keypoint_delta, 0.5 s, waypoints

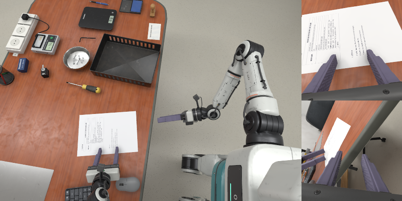R 61 933 246, -94 33 -6, 29 89 36, 44. L -197 925 89, -6 70 71, 100 0 8, 70. Camera 1683, 1 94 35, 100 -1 0

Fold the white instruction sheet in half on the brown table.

R501524474502458582488470531 L500504500501502499501502499
